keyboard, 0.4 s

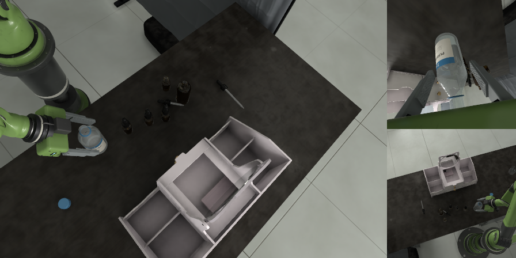R -203 683 215, 60 79 15, -24 0 97, 80. Camera 766, 10 93 34, 99 -11 0

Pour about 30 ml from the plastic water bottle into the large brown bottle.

> x29
